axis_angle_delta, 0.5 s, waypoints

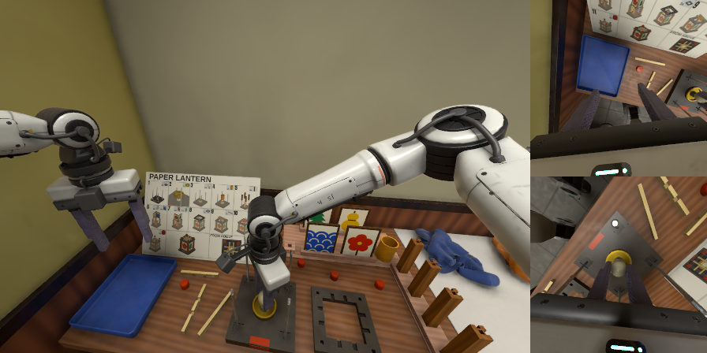R 411 -94 878, 0 0 -100, 98 17 0, 31. L 540 200 1027, 0 0 -100, 0 -100 0, 80. Base. Camera 157 -24 1373, 83 -23 -50, -27 -96 0

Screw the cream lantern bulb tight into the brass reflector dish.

right position: 0.0 0.0 0.0; rotation: 0.00 0.00 -1.00 10.8; gripper: 4.6
left position: 0.0 0.0 0.0
base: 0.0 0.0 0.0
